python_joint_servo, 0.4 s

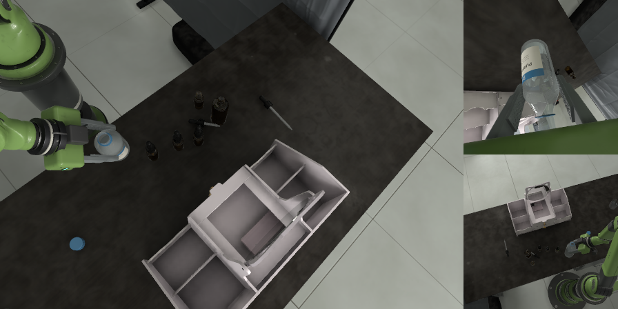R joints 29 35 144 -90 -44 33, 260 20 128, 19 58 -79, -81 55 21, 56. Camera 573 -14 766, -18 31 -93, 69 72 11
arm.servo_j([0.498, 0.614, 2.511, -1.567, -0.770, 0.569])
arm.gripper.move(0.056)

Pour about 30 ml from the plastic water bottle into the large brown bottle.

arm.servo_j([0.342, 0.616, 2.513, -1.607, -0.849, 1.015])
arm.gripper.move(0.048)
